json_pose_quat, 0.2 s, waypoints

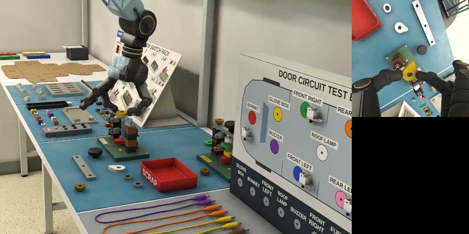R 624 48 140, -12 11 -99, -74 65 17, 28, tips 0 -29 158, 30 109 169, 0 22 161, -30 108 170. Base. Camera -37 -1268 564, 52 80 -28, 84 -54 4
{"arm": {"position": [0.624, 0.048, 0.140], "rotation": [0.032, 0.410, -0.908, -0.077], "gripper": 0.028, "thumb": [0.000, -0.029, 0.158], "index": [0.030, 0.109, 0.169], "middle": [0.000, 0.022, 0.161], "ring": [-0.030, 0.108, 0.170]}, "base": [0.000, 0.000, 0.000]}

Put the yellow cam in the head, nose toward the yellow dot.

{"arm": {"position": [0.646, 0.081, 0.145], "rotation": [0.041, 0.506, -0.857, -0.083], "gripper": 0.014, "thumb": [0.000, -0.018, 0.153], "index": [0.030, 0.104, 0.172], "middle": [0.000, 0.004, 0.151], "ring": [-0.030, 0.106, 0.171]}, "base": [0.000, 0.000, -0.001]}
